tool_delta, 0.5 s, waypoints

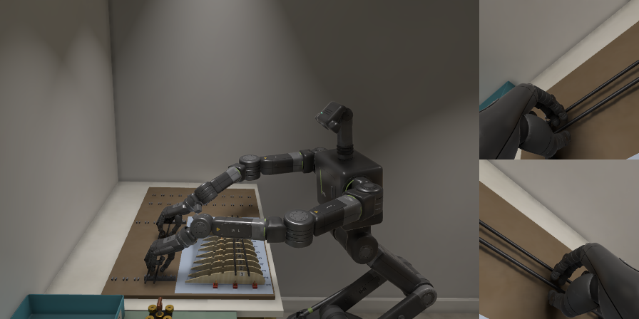R -254 783 1475, -24 97 -1, -97 -24 -3, 14, tips 15 32 124, 24 61 125, 7 61 125, -10 40 66, -22 40 59. L -244 782 1228, -24 97 0, 97 24 3, 14, tips 15 -32 125, 24 -62 126, 6 -61 126, -10 -40 66, -22 -39 59. Base. Camera 820, 1 31 95, 100 -4 0

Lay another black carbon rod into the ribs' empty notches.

R500500500500500500491t500504500i500496500m499496500r500500499l501500499 L500501501500500500486t500493500i500507500m500507500r500500500l501500500
